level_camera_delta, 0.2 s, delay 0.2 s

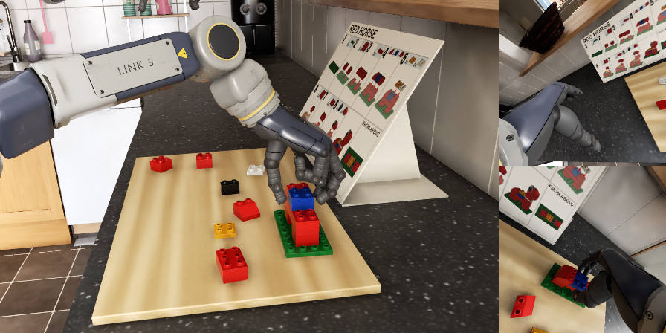R 63 277 597, 1 100 1, 100 -1 8, 40, tips 15 19 124, 24 74 125, 6 74 125, -10 41 61, -22 39 55. L -177 35 1068, 0 100 0, -92 0 -39, 96, tips 15 12 123, 21 -106 124, 4 -106 125, -13 -107 122, -28 -104 102. Base. Camera 1253, -1 36 93, 100 3 0

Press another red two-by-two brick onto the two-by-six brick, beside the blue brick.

R482473532500500500502t500500500i500501500m500501500r500500503l500500503 L500500500 B500500500
